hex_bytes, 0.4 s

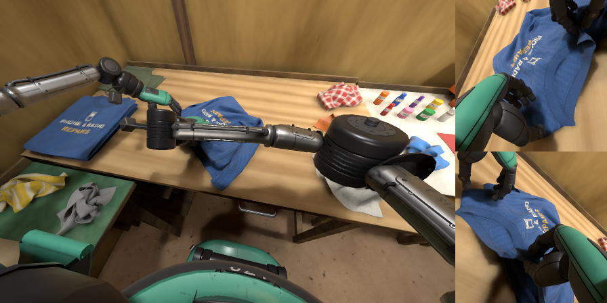R -114 383 316, 2 100 8, 21 -9 97, 0, tips 16 45 121, 20 60 125, 4 60 124, -13 58 122, -28 58 109. L -240 398 447, 0 100 -1, -96 0 -28, 42, tips 15 -18 124, 21 -75 126, 4 -75 126, -12 -76 122, -28 -78 109. Base. Head 11 46. Camera 1267, -2 81 59, 100 3 0

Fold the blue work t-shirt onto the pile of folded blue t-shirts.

800800800800800800FFF8008008008008008008008008008008008008008008008068068E58008008008F3800800800800800800800800800800800800800800800800800800800800
